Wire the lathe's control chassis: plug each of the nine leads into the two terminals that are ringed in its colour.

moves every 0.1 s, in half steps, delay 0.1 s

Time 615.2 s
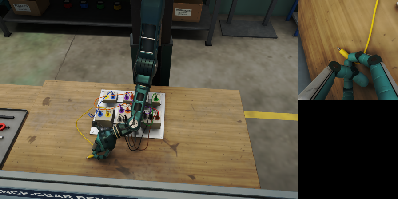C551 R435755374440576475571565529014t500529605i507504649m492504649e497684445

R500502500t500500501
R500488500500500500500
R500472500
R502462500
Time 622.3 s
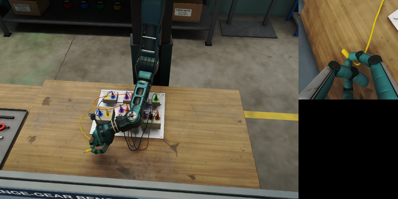C551 R433741376440578482575563521016t500529605i509505650m491505650e499686451

R443422546502558478500
R446428560502562470500
R453434571502564466500
R464444583499566460500
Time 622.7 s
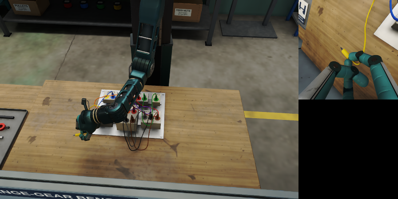C551 R423725388453588505587547488016t500529605i509505650m491505650e493683444

R470452588495564456500
R477458596489558453500
R483462601483552451500
R491466607473538458500
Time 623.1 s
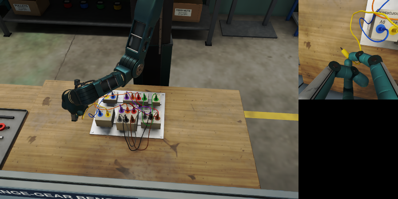C551 R418716407488599512584517448016t500529605i509505650m491505650e480678441

R502472610464526468500
R516480613457516483500
R530486610451512491500
R547496603451510491500
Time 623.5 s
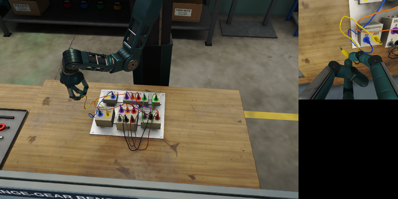C551 R419711429509598485574483435016t500529605i509505650m491505650e475682455

R560508592455510489500
R566524584459508481500
R561538578464506472500
R540556561471502460500
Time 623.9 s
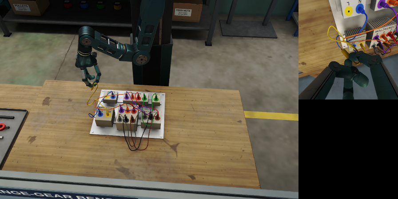C551 R432713448517587453566455440016t500529605i509505650m491505650e488688472

R523570543477500453500
R520574529487498453500
R523570518493496458500
R519556509498496474500
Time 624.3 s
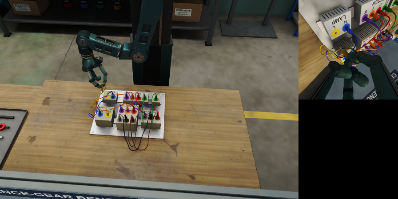C551 R439727456543569442547428449016t500529605i509505650m491505650e488688477

R508542503t500500501i493496496
R502524502i492495495
Rt500500499i491495495
Ri491495494
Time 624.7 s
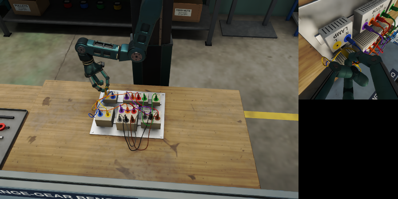C551 R441734457549565442542424450016t500529606i508505650m491505650e485688477

hold
Ri492496495
hold
hold
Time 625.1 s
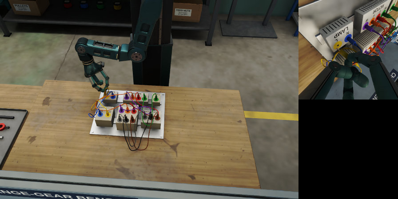C551 R440734457548566442542425450014t500529605i506504649m491505650e486688477

hold
hold
hold
hold
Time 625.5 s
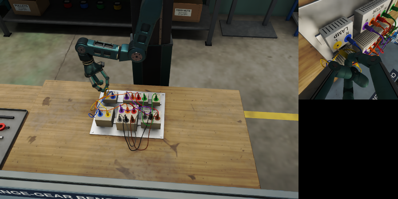C551 R440734457548566442542425450014t500529605i506504649m492505650e486688477

hold
hold
R500502502491500489500
R498504502482500477500
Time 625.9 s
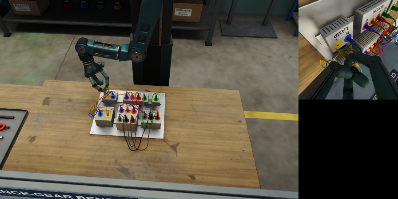C551 R440734457549565442542424450014t500529605i507504649m492505650e486688477

R496504504480500473500
R496504504480500475500
R498502504487500485500
R500500502496500494500
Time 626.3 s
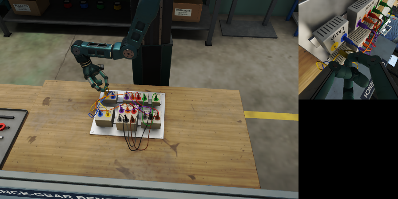C551 R440735457559546434526411462014t500529605i507504649m492505650e477685479

hold
hold
hold
R500500500
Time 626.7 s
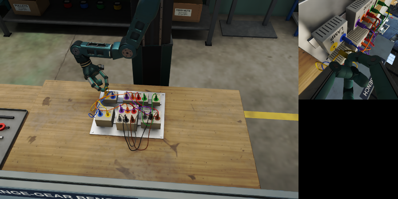C551 R440735457559546434526411462014t500529605i507504649m492505650e475684480

hold
hold
hold
hold
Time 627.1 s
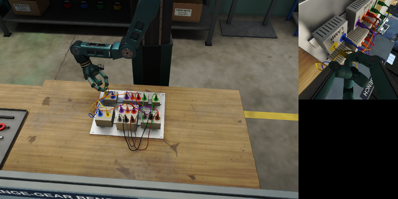C551 R440735457559546434526411462014t500529605i507504649m492505650e476684480

hold
hold
hold
hold
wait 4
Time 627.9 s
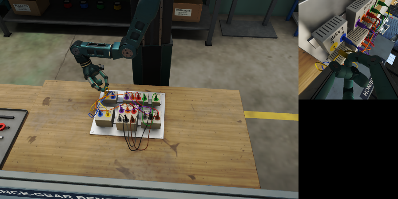C551 R440735457559546434526411462014t500529605i507504649m492504650e476684480

hold
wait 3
R500504500491500491500
R498506500483500485500
R496508500485500489500
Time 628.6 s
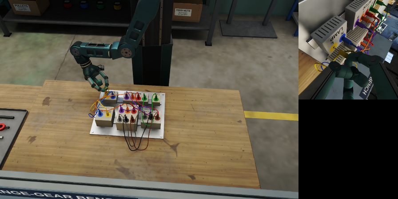C551 R441735457561540432522409465014t500529605i507504649m492504649e474684480

R498508502
R502510500
R502512500
R502514500
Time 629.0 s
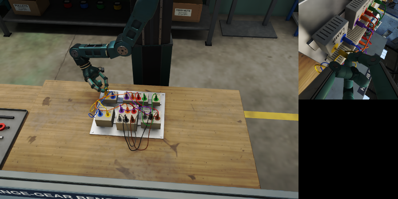C551 R440737457563535430519406470014t500529605i507504649m492505650e470682482

R500516500
hold
Rt500500502
hold
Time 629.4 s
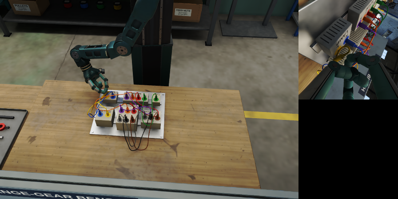C551 R440739457563535430519407470012t500529605i504502648m492505650e470682482

hold
Rt500500498
hold
hold
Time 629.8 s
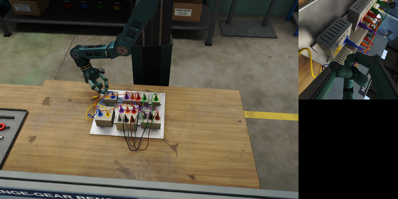C551 R440739457562535430519407470012t500529605i504502648m492505650e470682482

Ri511506505m493504503
Rt500500501
hold
Rt500500502
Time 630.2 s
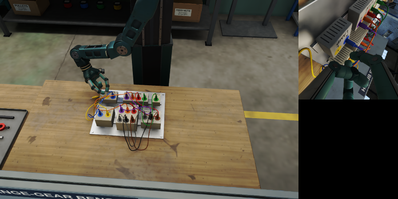C551 R440739457562535430519407470023t500529605i513507652m487508652e470682482

hold
hold
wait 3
R484488505
R470476508500502500500
